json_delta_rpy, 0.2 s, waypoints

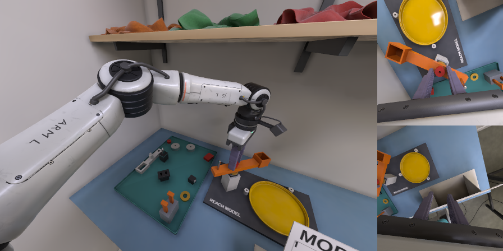R 334 -298 323, 0 0 -100, -65 -76 1, 40. L 517 -31 158, 0 0 -100, -92 39 0, 37. Base. Camera 155 29 530, 80 27 -54, 32 -95 0

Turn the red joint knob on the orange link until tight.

{"right": {"position": {"x": -0.1, "y": -0.1, "z": 0.1}}, "left": {"position": {"x": 0.0, "y": 0.0, "z": 1.0}, "rotation": {"roll": 0.0, "pitch": 0.0, "yaw": 26.5}, "grip": 0.15}, "base": {"forward": -0.1, "left": 0.0, "turn_left": 0.0}}
